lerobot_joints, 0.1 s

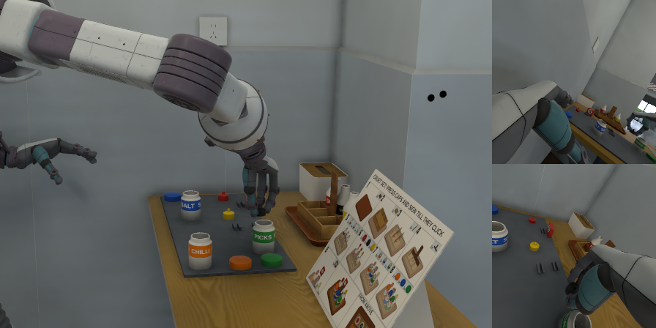R joints 81 79 -94 113 48 -35 42, 597 -409 105, 0 1 -100, 97 22 1, 23, tips 21 34 153, 34 76 155, 9 79 154. L joints -27 30 -4 134 80 -11 0, 372 116 140, 35 -85 -38, -92 -25 -29, 119, tips 21 14 152, 30 -130 154, 6 -130 154. Torso joints 531. Base. Camera -662 -1641 672, 68 69 -25, 72 -69 2
{"right_j1.pos": 81.0, "right_j2.pos": 78.9, "right_j3.pos": -93.9, "right_j4.pos": 113.0, "right_j5.pos": 48.2, "right_j6.pos": -34.8, "right_j7.pos": 42.0, "right_grip.pos": 20, "right_thumb_x.pos": 21.1, "right_thumb_y.pos": 33.7, "right_thumb_z.pos": 153.4, "right_index_x.pos": 34.2, "right_index_y.pos": 76.3, "right_index_z.pos": 155.0, "right_middle_x.pos": 9.4, "right_middle_y.pos": 78.6, "right_middle_z.pos": 154.5, "left_j1.pos": -26.8, "left_j2.pos": 29.6, "left_j3.pos": -4.2, "left_j4.pos": 134.1, "left_j5.pos": 80.4, "left_j6.pos": -10.5, "left_j7.pos": -0.5, "left_grip.pos": 100, "left_thumb_x.pos": 21.4, "left_thumb_y.pos": 13.6, "left_thumb_z.pos": 151.9, "left_index_x.pos": 29.9, "left_index_y.pos": -129.7, "left_index_z.pos": 153.6, "left_middle_x.pos": 5.8, "left_middle_y.pos": -130.2, "left_middle_z.pos": 154.5, "t1.pos": 531.1, "forward.pos": 0.0, "left.pos": 0.0, "turn_left.pos": 0.0}

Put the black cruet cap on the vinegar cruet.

{"right_j1.pos": 84.8, "right_j2.pos": 77.3, "right_j3.pos": -92.9, "right_j4.pos": 107.7, "right_j5.pos": 62.6, "right_j6.pos": -33.0, "right_j7.pos": 25.4, "right_grip.pos": 7, "right_thumb_x.pos": 22.8, "right_thumb_y.pos": 49.6, "right_thumb_z.pos": 149.7, "right_index_x.pos": 32.7, "right_index_y.pos": 68.4, "right_index_z.pos": 152.8, "right_middle_x.pos": 9.0, "right_middle_y.pos": 71.4, "right_middle_z.pos": 151.6, "left_j1.pos": -26.8, "left_j2.pos": 29.3, "left_j3.pos": -4.1, "left_j4.pos": 134.1, "left_j5.pos": 80.0, "left_j6.pos": -10.8, "left_j7.pos": -0.1, "left_grip.pos": 100, "left_thumb_x.pos": 21.4, "left_thumb_y.pos": 13.5, "left_thumb_z.pos": 151.9, "left_index_x.pos": 29.9, "left_index_y.pos": -129.6, "left_index_z.pos": 153.6, "left_middle_x.pos": 5.8, "left_middle_y.pos": -130.1, "left_middle_z.pos": 154.5, "t1.pos": 531.0, "forward.pos": -0.1, "left.pos": -0.1, "turn_left.pos": 0.0}
